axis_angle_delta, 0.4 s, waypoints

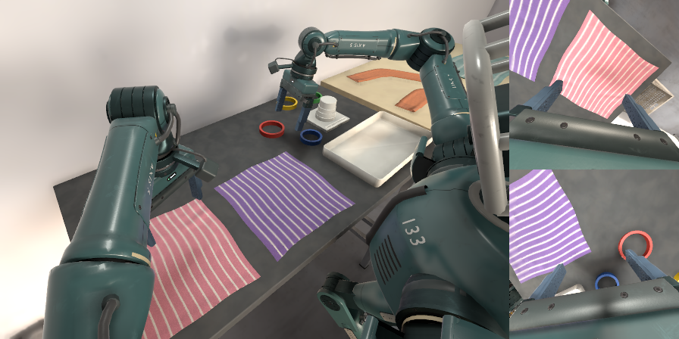R 475 -281 121, 12 20 -97, 83 -56 -1, 110. L 476 181 158, 0 0 -100, 0 100 0, 110. Base. Camera 195 358 540, 39 -63 -68, -85 -53 0

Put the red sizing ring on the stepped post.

right position: 4.9 -4.0 -3.0; rotation: 0.06 -0.10 -0.99 37.3
left position: 0.0 0.0 0.0
base: -0.1 0.0 0.0
